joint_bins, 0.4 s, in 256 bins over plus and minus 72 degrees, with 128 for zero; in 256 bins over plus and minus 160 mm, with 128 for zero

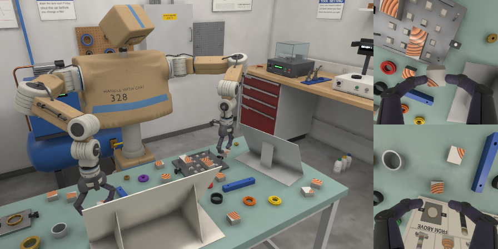R joints 98 25 -117 77 -67 12 41, 456 -265 94, 0 0 -100, -22 98 0, 46, tips 0 -31 130, 0 31 131. L joints 100 50 -115 109 -71 0 82, 356 343 96, 0 0 -100, -41 91 0, 31, tips 0 25 131, 0 -22 131. Torso joints 611. Base. Camera 1225 -324 728, -80 43 -41, 48 88 -1

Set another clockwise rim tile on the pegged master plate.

117 126 127 123 135 122 128 92 128 128 128 128 128 128 128 128 128 128 128 128 128 33 128 128 128 128 128 128 128 128 128 128
